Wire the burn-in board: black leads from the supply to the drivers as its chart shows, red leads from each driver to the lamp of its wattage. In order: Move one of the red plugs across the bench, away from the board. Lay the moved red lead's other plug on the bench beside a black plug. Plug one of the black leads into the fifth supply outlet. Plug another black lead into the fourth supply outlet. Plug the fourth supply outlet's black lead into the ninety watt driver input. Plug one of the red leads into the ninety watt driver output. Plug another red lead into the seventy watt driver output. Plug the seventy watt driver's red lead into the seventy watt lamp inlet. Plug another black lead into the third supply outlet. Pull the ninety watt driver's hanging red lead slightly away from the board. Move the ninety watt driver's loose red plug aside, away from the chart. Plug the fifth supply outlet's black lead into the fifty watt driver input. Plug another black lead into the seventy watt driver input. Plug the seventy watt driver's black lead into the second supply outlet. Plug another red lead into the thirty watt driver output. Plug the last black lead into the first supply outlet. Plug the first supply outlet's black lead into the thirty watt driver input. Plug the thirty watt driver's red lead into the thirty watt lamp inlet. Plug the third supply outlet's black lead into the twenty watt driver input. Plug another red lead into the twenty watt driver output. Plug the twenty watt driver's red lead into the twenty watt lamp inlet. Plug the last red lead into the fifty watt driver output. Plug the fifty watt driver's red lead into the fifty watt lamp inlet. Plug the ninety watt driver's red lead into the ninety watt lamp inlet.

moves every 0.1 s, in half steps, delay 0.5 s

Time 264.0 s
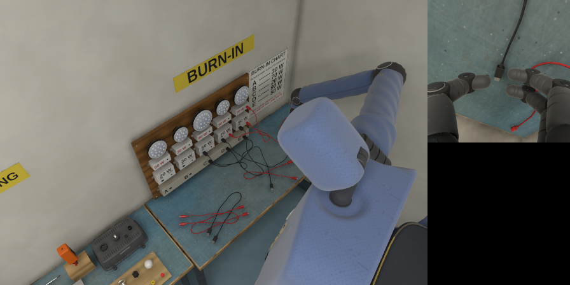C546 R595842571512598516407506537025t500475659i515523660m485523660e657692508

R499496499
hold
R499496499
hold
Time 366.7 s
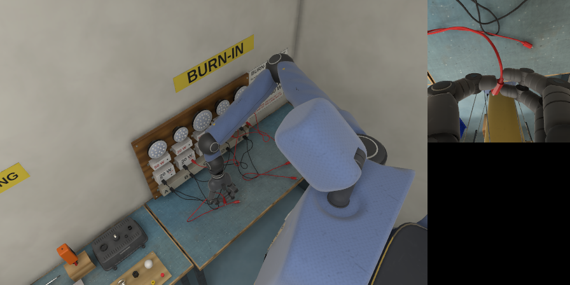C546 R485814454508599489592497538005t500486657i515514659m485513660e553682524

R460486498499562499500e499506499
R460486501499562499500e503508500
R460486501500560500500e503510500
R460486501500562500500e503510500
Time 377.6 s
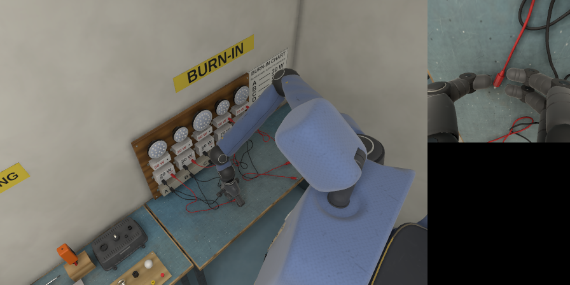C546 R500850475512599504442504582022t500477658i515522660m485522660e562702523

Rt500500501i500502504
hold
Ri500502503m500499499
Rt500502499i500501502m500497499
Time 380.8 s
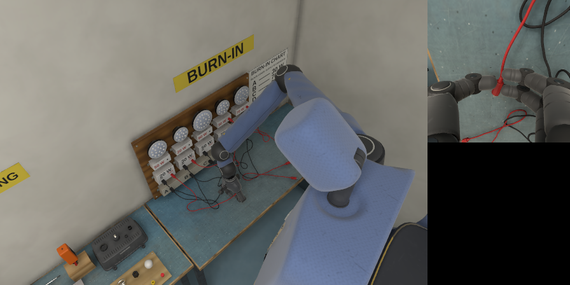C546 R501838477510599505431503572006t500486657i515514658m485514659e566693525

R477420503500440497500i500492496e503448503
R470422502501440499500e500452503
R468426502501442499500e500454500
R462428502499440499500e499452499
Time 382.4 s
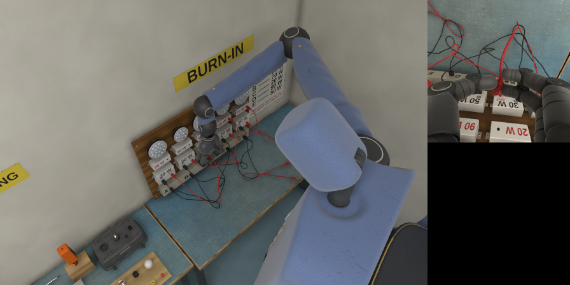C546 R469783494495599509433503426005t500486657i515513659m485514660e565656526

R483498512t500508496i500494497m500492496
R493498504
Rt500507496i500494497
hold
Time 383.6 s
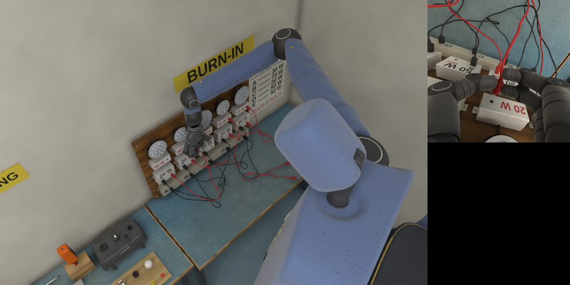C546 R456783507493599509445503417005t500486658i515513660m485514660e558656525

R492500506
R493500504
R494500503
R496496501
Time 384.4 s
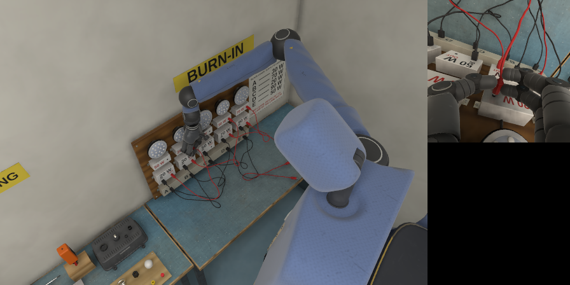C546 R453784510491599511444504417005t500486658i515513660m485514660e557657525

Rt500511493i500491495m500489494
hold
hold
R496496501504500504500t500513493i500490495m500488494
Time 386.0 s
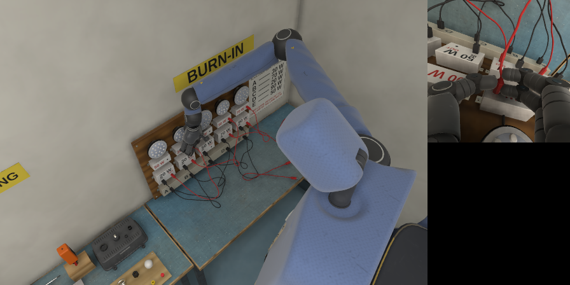C546 R451784513485597517444506417004t500487658i515513659m485513660e558657525

hold
Rt500511493i500491495m500489494
Rt500503497i500498498m500497497
Rt500494500i500506500m500505499
Rt500491502i500508501m500508500
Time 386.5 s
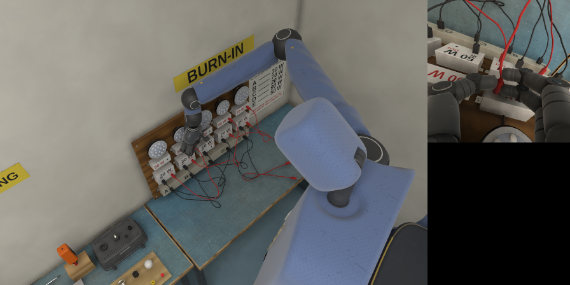C546 R451784512485597517444506417004t500486658i515513659m485513660e559657525

Rt500490502i500508501m500509501
Rt500494501m500505501
Rt500498499i500502500
hold
R504494493t500501500i500499500
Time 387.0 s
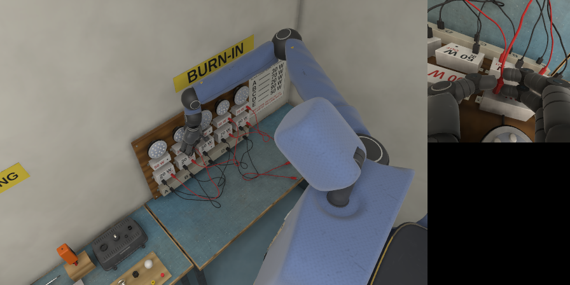C546 R451784512485597517444506417013t500482658i515518660m485517659e559657525

R507490487i500499500
R517482477
R528472466
R540466461500502500500
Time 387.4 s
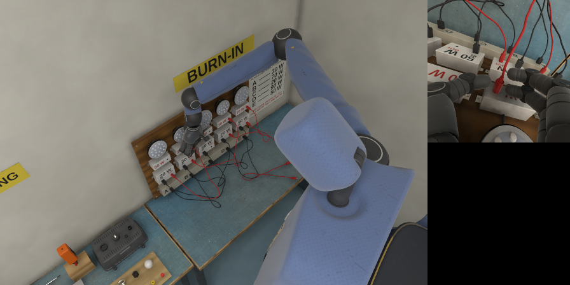C546 R451784512485597517444506417023t500476658i515522660m485522660e559657525

R550466468500506500500e535486504
R568468482499512499500e555484506
R588466496499518499500e572484506
R606468508499526499500
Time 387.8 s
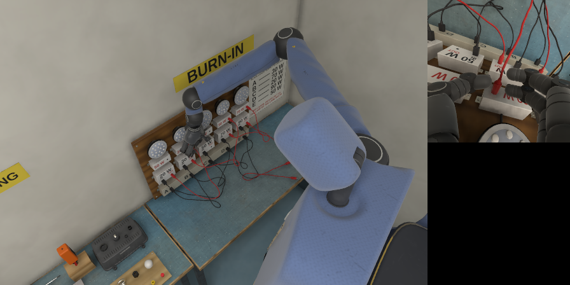C546 R454781509485597517444506417022t500477659i515522660m485522660e562655526

R616470518497532497500
R619476523497536497500
R618478528497538497500
R618486528499542496500e607508495
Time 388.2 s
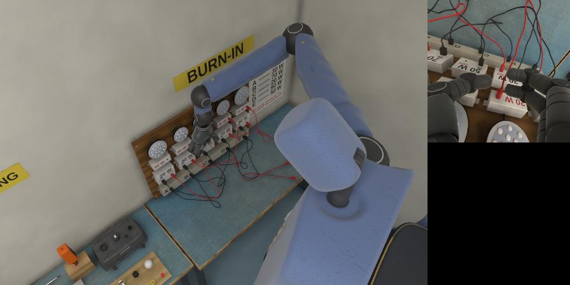C546 R468774505486597518438506422022t500477659i515522660m485522660e573652527

R618492528499544496500e606510491
R614502526497546497500e599518487
R614512529497546497500e602528484
R611522529497548497500e593532481
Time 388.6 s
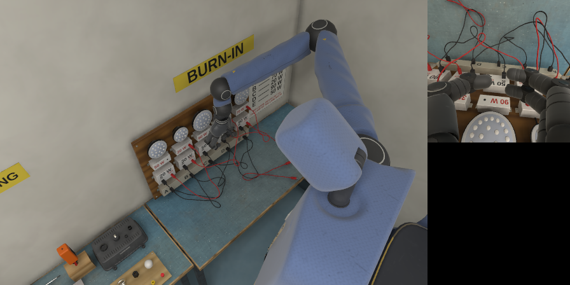C546 R492769510491598519421504439022t500477659i515521660m485522660e596652527

R608530526499548499500e593536479
R605536526499548499500e590538476
R604544525499548499500e590538473
R599550524499548499500e583538472
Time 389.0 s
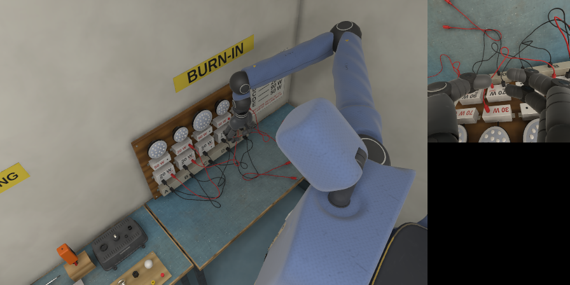C546 R516770516498598519406504467022t500477659i515521660m485522660e617656524

R595554525497548500500e576538470
R594560524497546500500e573534468
R594564524500546500500
R588568521500544500500
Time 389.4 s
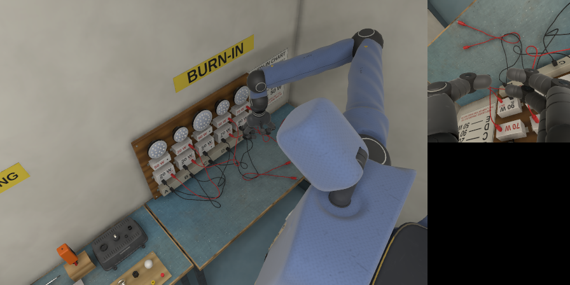C546 R541779522505599516400504505022t500477659i515521660m485522660e636663519

R582576521499544501500
R572588520500542503500
R558596515500540503500
R537604508500536503500
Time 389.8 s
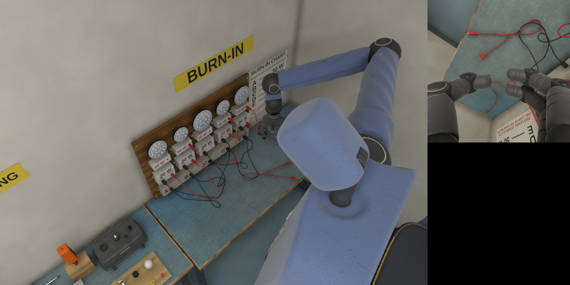C546 R558791527509599512406504534022t500477659i515521660m485522660e651670513

R514608503500532503500
R503606500501528501500e443510531
R499596499501524501500e440508531
R499578499501518504500e452514521
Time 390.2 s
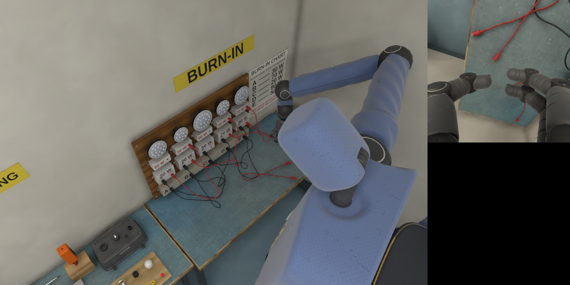C546 R574809532511599507421504561022t500477659i515521660m485522660e658674509

R501562496501512504500e470526510
R501546496e483524506
R499528496500502503500e489522503
R497512497e497514500
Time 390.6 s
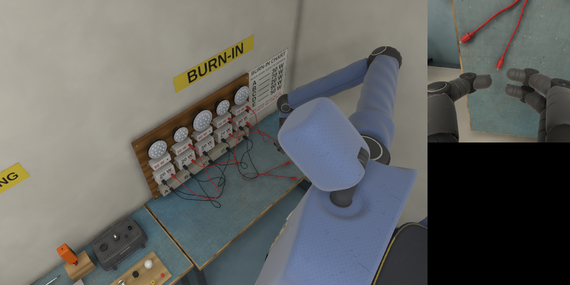C546 R576832533513599505436505577022t500477659i515521660m485522660e647676515

hold
R500498497
hold
hold
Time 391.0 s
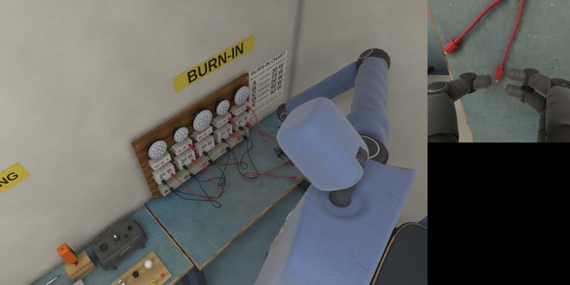C546 R576843533512599504441504580022t500477659i515521660m485522660e642680517

R503514497501502499500
R503532497e489526503
R501538499e487536502
R501532499e492530500
R500524497
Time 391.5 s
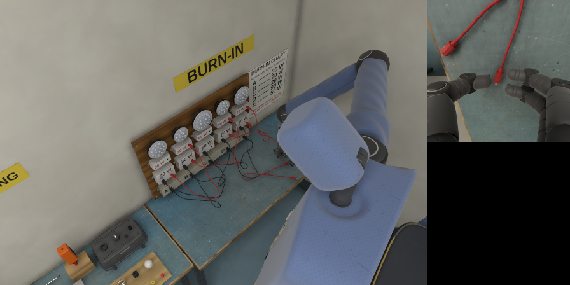C546 R576844533511599504441504580022t500477659i515521660m485522660e642681516

R501518496
hold
Ri500502503
Ri500502504
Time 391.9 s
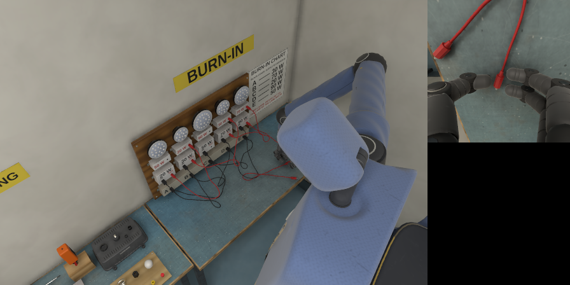C546 R576851533512599504442504581022t500477659i515521660m485522660e640686517

hold
Rt500503501i500499504m500496500
Rt500504500i500492503m500495500
R503508494500500497500m500495500
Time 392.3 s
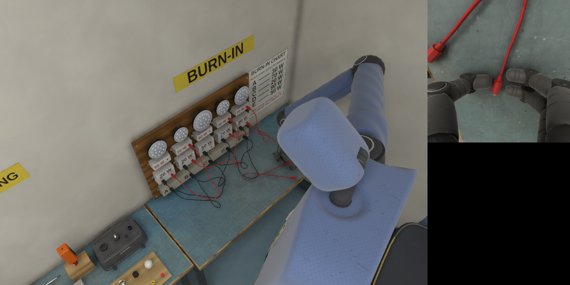C546 R576852533511599505442503581021t500478658i515521657m485522660e640687517

Rt500503500i500498502m500495500
R504508493t500503500i500498502m500495500
Ri500498503
Rt500498501i500498503m500499500
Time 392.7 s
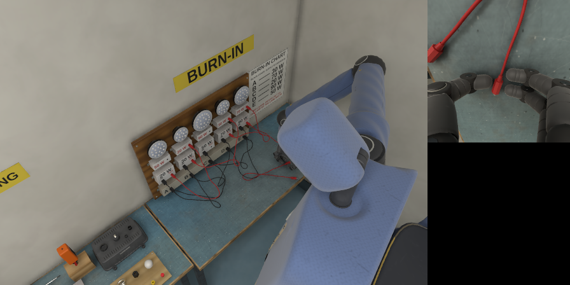C546 R576852533511599505442502581015t500480658i515518658m485518660e640687517

Rm500501500
hold
Rt500500501i500503502m500499499
Rt500502500i500501502m500497499
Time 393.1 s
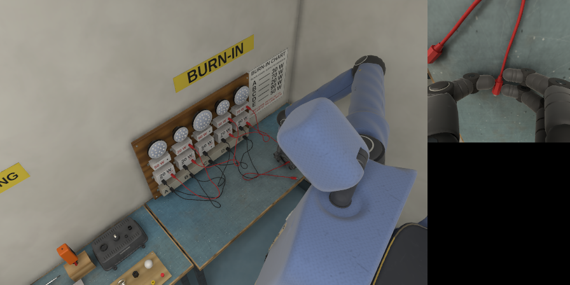C546 R576852533511599505442502582010t500483658i515515657m485514660e640687517

Rt500504499i500500501m500495498
Rt500504499
hold
Ri500498502
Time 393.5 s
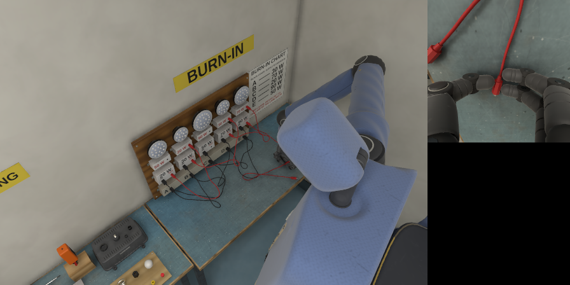C546 R576852534511599505442502582011t500482658i515515657m485515660e640687517

hold
hold
hold
hold
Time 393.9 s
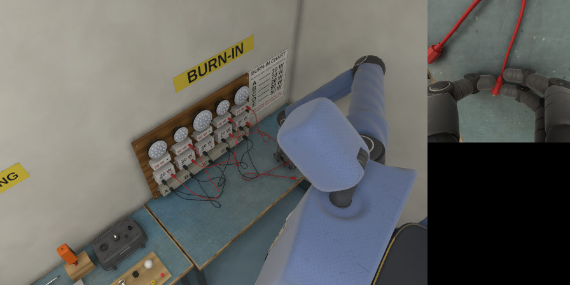C546 R576853533511599505442503582008t500484657i515516657m485513660e640687517

hold
R504504493t500506497i500496501m500494497
R503500494t500509495i500493499m500491495
R501496493t500510495m500490495
R498486493i500493499
R494466492500496500500m500490495
R489442492500494500500t500508496m500490496
R484420488501486499500t500506497i500496499m500492497
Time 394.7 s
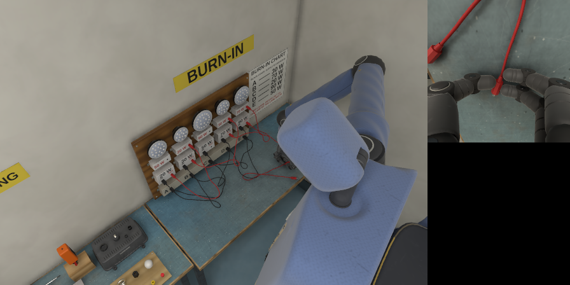C546 R576852533511599504442503581007t500485657i515515657m485513660e640687517

R479404485501476499500t500508496i500495498m500491496
R470398476503468500500t500509495i500493497m500490495
R460396470503462500500t500511494m500488494
R448404461503456500500
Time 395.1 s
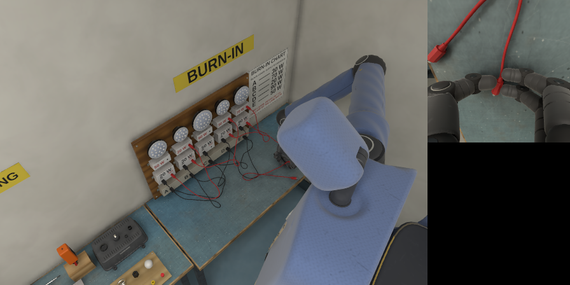C546 R575848532511599505441503580005t500485657i515513658m485513660e643685516

R441412454501454501500i500493497
R434424447501452501500i500492497e487488507
R431436442501450501500e479488513
R425446439503448503500e466492515
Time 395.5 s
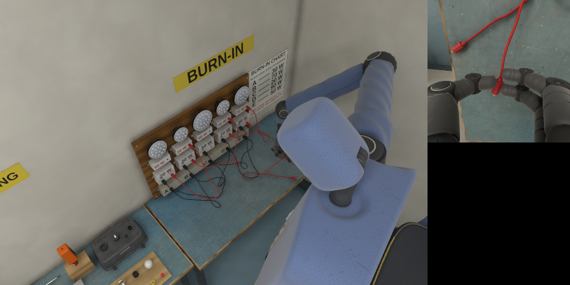C546 R570829529509599508427501568005t500485657i515513658m485513660e650680513

R424452438501448504500
R423460439500448503500
R421466443500448503500
R414470451501446504500
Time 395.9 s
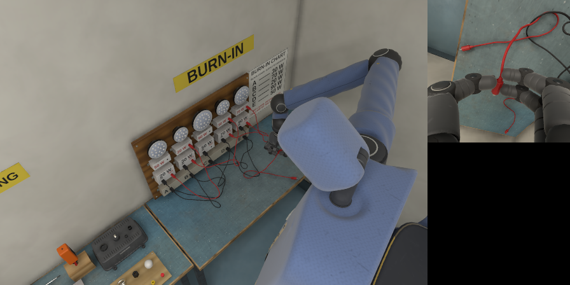C546 R557812520504599513409499541005t500485658i515513659m485513660e649678514

R410476458500448506500e445496519
R406484468499448504500e440494522
R402494480499450504500e435498521
R404508496499452504500e439508517
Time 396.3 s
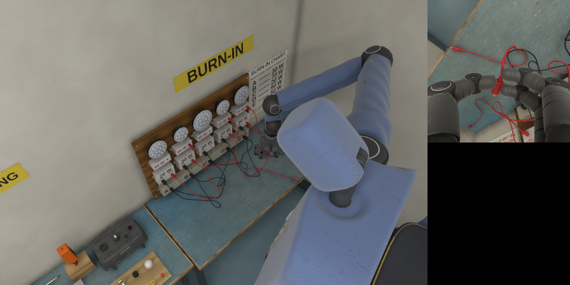C546 R541803508497599514400496504005t500485658i515513659m485513660e639677518

R404518513497454506500e444512512
R409526531497454506500e448508511
R409528545497456506500
R413528561499458504500
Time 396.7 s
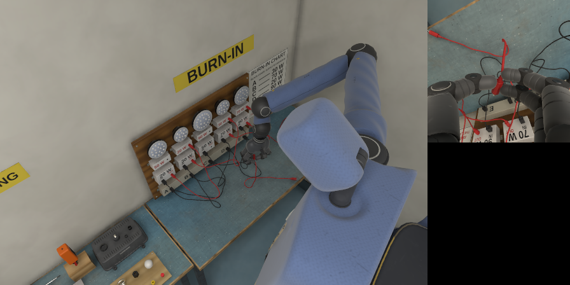C546 R522799501489599512406493466005t500485658i515513659m485513660e625676523

R422528569499462504500
R435526570499472504500e453510505
R449522567499480504500e458508504
R461514560500488503500e468508502
